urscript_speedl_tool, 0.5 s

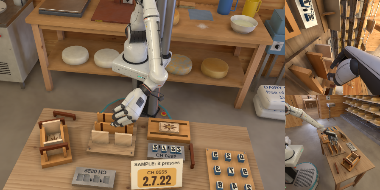R -76 959 897, -77 64 6, -7 0 -100, 8, tips 21 45 177, 22 86 178, 9 62 106, -14 57 94, -30 56 85. Base. Camera 1074, 4 66 75, 100 -6 0

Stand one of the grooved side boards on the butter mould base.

speedl(in_tool([0.039, 0.001, 0.030, 0.00, 0.00, 0.00]), a=5)
rq_move(241)
set_thumb([0.000, 0.000, 0.000])
set_index([0.000, 0.000, 0.000])
set_middle([0.000, 0.000, 0.000])
set_ring([0.000, 0.000, 0.000])
set_little([0.000, 0.000, 0.000])
set_base([0.000, 0.000, 0.000])
